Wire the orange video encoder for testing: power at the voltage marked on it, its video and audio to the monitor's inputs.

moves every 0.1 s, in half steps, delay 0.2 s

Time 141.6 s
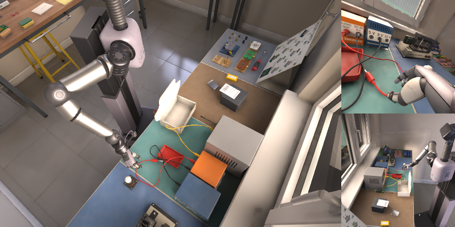C560 R453743320545589509519500402014t513521605i513558605m505537562r491533555e388644358

R525512521501534469500
R528514522501530471500
R525512521499524478500
hold
hold
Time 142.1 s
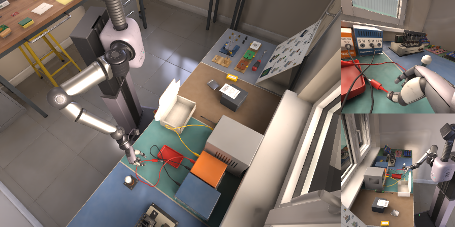C560 R458745323564577497496500400014t513521605i513558605m505537562r491533555e383656362

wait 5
R500500500
hold
hold
hold
R508504500
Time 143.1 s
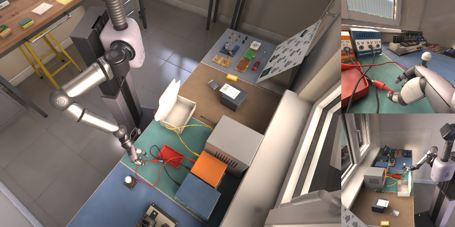C560 R459745324567574494492500400014t513521605i513558605m505537562r491533555e382660363

R515510501
R525514502
R532512503
R535508502
R535504500
R531502499
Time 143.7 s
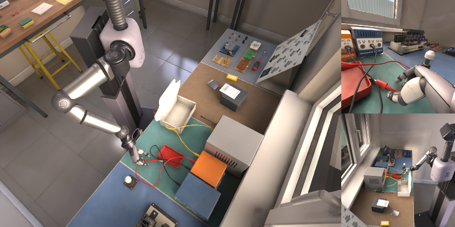C560 R462747324567574494492500400014t513521605i513558605m505537562r491533555e384662361

R524502498
R516502498
R510502500
hold
R502502501
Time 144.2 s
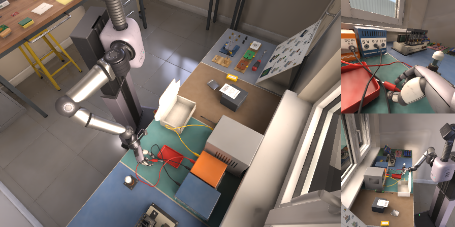C560 R468748324567574494492500400014t513521605i513558605m505537562r491533555e389664357

R502502501
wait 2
Rt499506500i500496500
hold
Ri500496500
Rt499505500i500496500
Rt498505500i500496500
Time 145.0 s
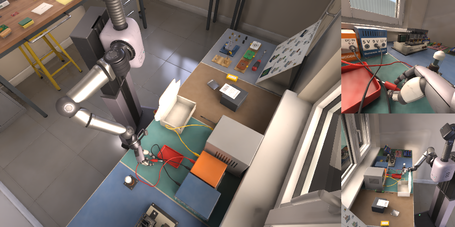C560 R468748324567574494492500400008t514525605i513555605m505537562r491533555e389664356

Rt498505500i500495500
Rt499502499i500499500
Rt499508497i501493498m500500499
Rt500513495i502488495m500500497r500500498
Rt500516494i502484494
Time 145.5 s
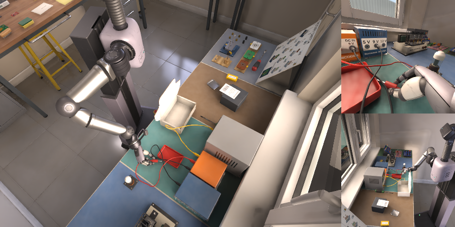C560 R468748324567574494492499400004t514528605i513552606m505537562r491533555e389664356

R496498499i502485494m500500497r500500497
R482492494500502500500m500500497
R472484488500504500500r500500498
R470474485500508500500t500511497i501490497m500500497r500500498
R474464486500510500500t500507498i501494498r500500498
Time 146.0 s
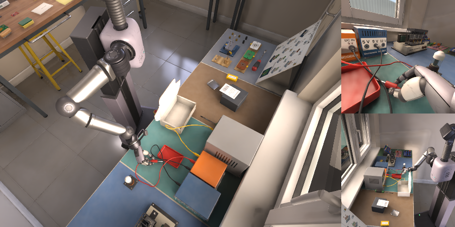C560 R467748324567574494492500400002t514529604i513551605m505537558r491533552e388664357

R483456488500512500500m500500498r500500498
R496446491498512499500m500500498r500501498
R507434494493512498500
R522424499490516494500
R540418503491524488500
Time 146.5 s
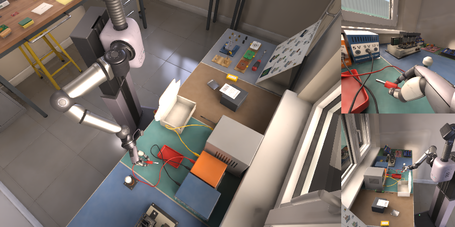C560 R462741320566574490485500401003t513529604i513552605m505537555r491534549e384658360

R555424505497530480500
R565438507505534476500
R570454510512534474500
R573468513519534475500
R578476516525532477500
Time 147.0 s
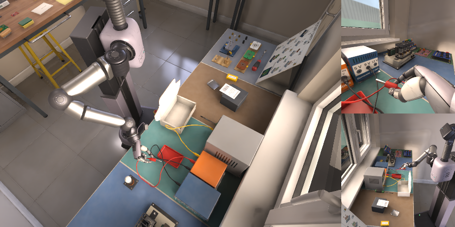C560 R470726320570567476469499405003t513529604i513552605m505537554r491534548e385657360

R583482521530532480500
R591488528534530486500
R597492534537528493500
R605496543538524503500
R611498552535520516500
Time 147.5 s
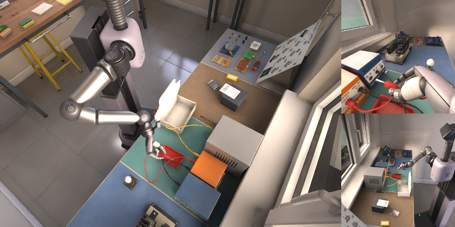C560 R485721323574561471450521416003t513529604i513552605m505537554r491534548e397663350

R614504563525514527500t501508498i501492498r500501499
R608510575509508537500t501507498i501493498
R597520580493500539500r500501500
R586526578480494536500
R578538576470488530500
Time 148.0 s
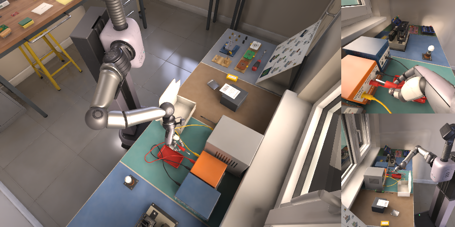C560 R508723335560576475435528429003t514529604i513552605m505537554r491535548e438656338

R575550575465486519500
R566556569467486510500
R552552555475488500500
R536542539485490495500
R523530525
